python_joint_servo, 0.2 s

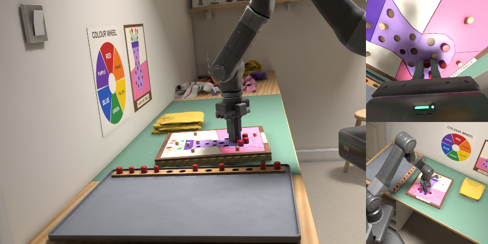R joints 34 50 93 1 37 24, 417 -322 45, 0 1 -100, -86 -51 -1, 17. Torso joints 430. Base. Camera 733 960 420, -12 -97 -23, -98 14 -10
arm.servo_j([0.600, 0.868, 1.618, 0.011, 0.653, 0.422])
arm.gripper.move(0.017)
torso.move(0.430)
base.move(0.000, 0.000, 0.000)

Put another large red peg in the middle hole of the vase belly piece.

arm.gripper.move(0.030)
